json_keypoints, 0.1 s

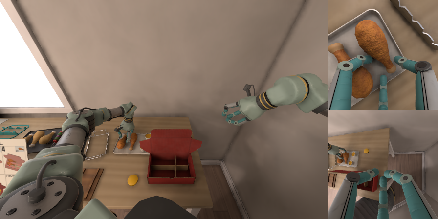R 607 -6 329, 28 50 -82, 8 -86 -50, 11, tips 0 -21 147, 9 5 147, -8 5 147. L 448 562 26, -22 15 -96, -43 87 24, 57, tips 0 37 146, 32 -18 146, -31 -17 146. Base. Head 30 35. Camera 103 46 662, 71 41 -58, 50 -87 0
{"right": {"points": [572.9, -65.7, 427.6, 605.3, 7.7, 337.0, 607.8, -19.2, 321.5], "thumb": [0.0, -20.5, 146.9], "index": [8.9, 5.0, 147.0], "middle": [-8.5, 5.1, 146.9]}, "left": {"points": [475.2, 543.7, 141.6, 431.9, 595.2, 35.1, 464.7, 528.4, 17.0], "thumb": [0.0, 36.8, 146.5], "index": [31.9, -18.3, 146.5], "middle": [-30.8, -17.4, 145.8]}, "base": [0.0, 0.0, 0.000], "head": [0.524, 0.610]}

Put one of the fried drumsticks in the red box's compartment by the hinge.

{"right": {"points": [572.8, -65.8, 427.6, 605.2, 7.3, 336.9, 607.7, -18.9, 321.7], "index": [8.9, 4.9, 147.0], "middle": [-8.4, 5.0, 146.9]}, "left": {"points": [474.8, 543.8, 139.9, 431.9, 593.1, 33.1, 462.5, 530.8, 16.0], "thumb": [0.0, 31.8, 146.5], "index": [27.9, -16.3, 146.5], "middle": [-27.8, -16.4, 146.8]}, "base": [0.1, -0.1, 0.000], "head": [0.521, 0.610]}
